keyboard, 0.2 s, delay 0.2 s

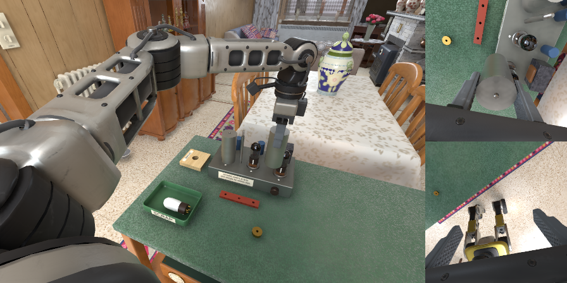R 348 41 28, 0 100 0, 70 0 -71, 110. L 178 303 451, 0 100 0, 35 0 94, 50. Base. Head 45 35. Camera 1298, 0 57 82, 100 0 0

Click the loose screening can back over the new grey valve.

L> a14 r9 w26 x12
